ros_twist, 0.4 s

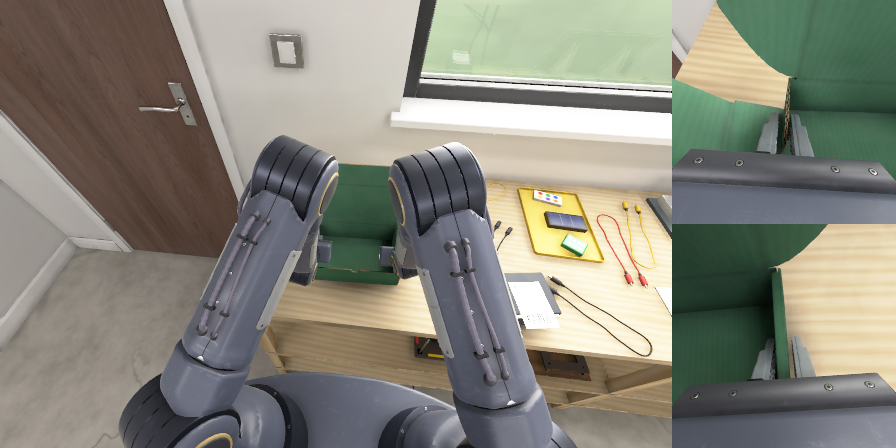R 523 -111 25, 57 1 -82, 2 -100 0, 19. L 544 119 42, 78 -3 -62, -4 -100 0, 13. Base. Head 6 52. Camera 45 8 765, 61 6 -79, 11 -99 0

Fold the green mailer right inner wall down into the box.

right_twist: {linear: {x: 0.000, y: 0.002, z: 0.000}, angular: {x: -0.02, y: 0.00, z: 0.00}}
right_gripper: {position: 0.024}
left_twist: {linear: {x: 0.002, y: 0.002, z: -0.002}, angular: {x: 0.00, y: 0.00, z: 0.00}}
left_gripper: {position: 0.036}
cmd_vel: {linear: {x: 0.000, y: 0.000}, angular: {z: 0.000}}
head: {pan: 0.00, tilt: 0.00}
